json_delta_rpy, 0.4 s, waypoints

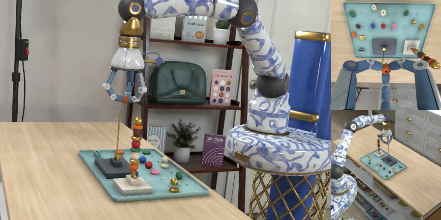R 619 -82 205, -1 -1 -100, 72 69 -1, 16, tips 0 -16 132, 15 8 132, -14 7 132. Camera 1315 866 406, -66 -73 -18, -75 65 9

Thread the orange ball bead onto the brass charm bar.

{"arm": {"position": {"x": 6.6, "y": -12.0, "z": 0.2}, "rotation": {"roll": 0.0, "pitch": -0.1, "yaw": -0.5}, "grip": 0.01, "thumb": {"thumb_x": 0.0, "thumb_y": 5.2, "thumb_z": -2.9}, "index": {"index_x": -8.1, "index_y": -4.7, "index_z": -5.0}, "middle": {"middle_x": 7.8, "middle_y": -4.0, "middle_z": -5.3}}}
